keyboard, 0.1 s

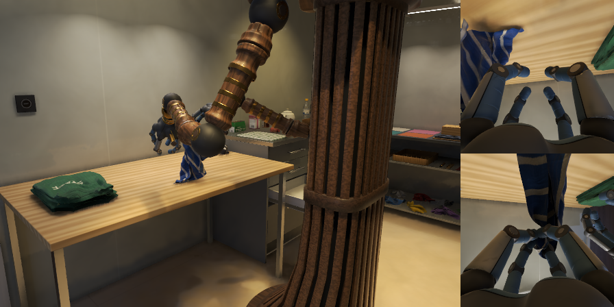R -180 235 1661, -75 52 41, -66 -61 -44, 0, tips 0 -8 175, 11 -1 176, 0 11 176, -11 -1 176. L -319 316 1530, -27 79 55, -39 44 -81, 50, tips 0 35 179, 35 0 179, 0 -34 179, -35 0 179. Base. Camera 1319, 0 22 98, 100 0 0

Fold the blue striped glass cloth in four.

L> r1 s1 k1 z9 thumb 0 1 0 index 1 0 0 middle 0 -2 0 ring -1 0 0
